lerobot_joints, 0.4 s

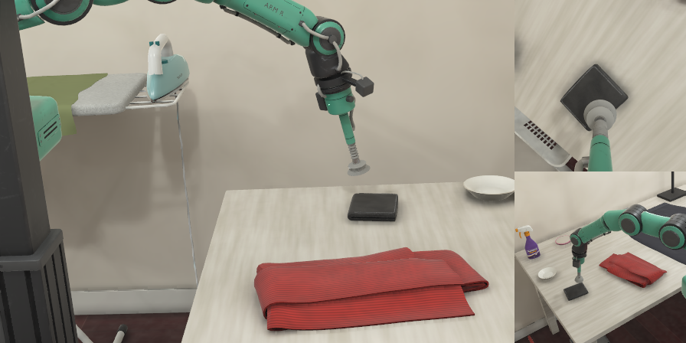R joints 66 66 6 50 0 44 -107, 326 -603 855, 9 -22 -97, -65 73 -23, 40. Torso joints 738. Camera -1166 -542 1377, 94 8 -33, 7 -100 -6
{"j1.pos": 66.1, "j2.pos": 66.5, "j3.pos": 5.7, "j4.pos": 49.7, "j5.pos": -0.5, "j6.pos": 44.2, "j7.pos": -106.8, "grip.pos": 100, "t1.pos": 738.3}

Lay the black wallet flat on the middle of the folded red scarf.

{"j1.pos": 65.5, "j2.pos": 71.5, "j3.pos": 5.4, "j4.pos": 45.9, "j5.pos": -0.4, "j6.pos": 42.7, "j7.pos": -106.8, "grip.pos": 100, "t1.pos": 738.3}
